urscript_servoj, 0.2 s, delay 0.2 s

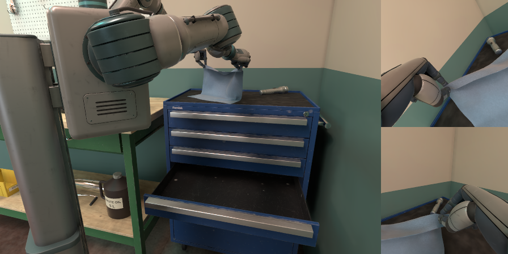R joints 104 -19 72 46 -117 -54 134, 697 274 551, 46 54 -71, 89 -30 35, 0, tips 15 43 121, 17 57 121, 7 33 70, -8 29 64, -17 31 56. L joints 146 17 -34 82 94 -31 -86, 649 524 552, 39 5 -92, -90 -18 -39, 0, tips 15 -44 119, 17 -58 121, 7 -32 70, -8 -29 64, -17 -31 56. Torso joints 832. Camera -15 -597 606, 43 85 -30, 89 -46 -2
servoj([1.8121, -0.3231, 1.2544, 0.8040, -2.0499, -0.9448, 2.3357]) # right
rq_move(255) # right
set_thumb([0.015, 0.043, 0.121]) # right
set_index([0.017, 0.057, 0.121]) # right
set_middle([0.007, 0.033, 0.070]) # right
set_ring([-0.008, 0.029, 0.064]) # right
set_little([-0.017, 0.031, 0.056]) # right
servoj([2.5551, 0.3027, -0.5954, 1.4333, 1.6489, -0.5379, -1.4978]) # left
rq_move(255) # left
set_thumb([0.015, -0.044, 0.119]) # left
set_index([0.017, -0.058, 0.121]) # left
set_middle([0.007, -0.032, 0.070]) # left
set_ring([-0.008, -0.029, 0.064]) # left
set_little([-0.017, -0.031, 0.056]) # left
set_torso([0.832])

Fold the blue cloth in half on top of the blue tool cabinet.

servoj([1.7251, -0.3329, 1.2547, 0.7922, -1.9915, -0.9731, 2.2555]) # right
set_thumb([0.018, 0.065, 0.110]) # right
set_index([0.021, 0.033, 0.111]) # right
set_middle([0.007, 0.033, 0.069]) # right
set_ring([-0.008, 0.029, 0.063]) # right
set_little([-0.017, 0.031, 0.057]) # right
servoj([2.4837, 0.3321, -0.5640, 1.4640, 1.6557, -0.4947, -1.5634]) # left
set_thumb([0.019, -0.067, 0.107]) # left
set_index([0.022, -0.029, 0.108]) # left
set_ring([-0.008, -0.029, 0.063]) # left
set_little([-0.017, -0.031, 0.058]) # left
